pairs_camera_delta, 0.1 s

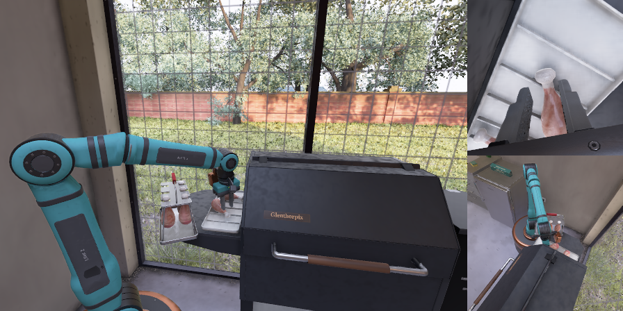R -29 224 942, 2 92 38, -84 22 -50, 31. Base. Camera 1380, 1 -96 -26

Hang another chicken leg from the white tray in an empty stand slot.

position x=+1 y=+15 z=+4 rotation rx=+0.3 ry=-0.6 rz=-1.7 | base forward=+0 left=+0 turn_left=+0.0
